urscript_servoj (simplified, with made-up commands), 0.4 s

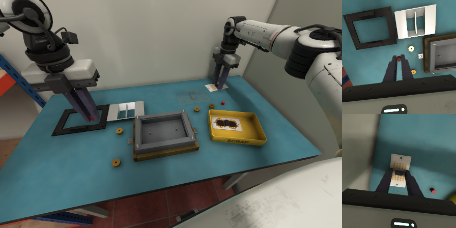R joints 97 39 -108 37 -76 86 -92, 598 -463 16, 0 0 -100, -100 3 0, 40. L joints 117 24 -109 88 -65 85 48, 483 104 108, 0 0 -100, -18 -98 0, 13. Torso joints 238. Base. Camera 144 -28 407, 64 -24 -73, -36 -93 0
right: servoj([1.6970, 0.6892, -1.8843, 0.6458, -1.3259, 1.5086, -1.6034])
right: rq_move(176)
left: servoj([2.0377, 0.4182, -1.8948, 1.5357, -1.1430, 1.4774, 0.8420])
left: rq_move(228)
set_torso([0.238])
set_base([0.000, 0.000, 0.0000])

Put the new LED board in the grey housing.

right: rq_move(232)
left: rq_move(255)
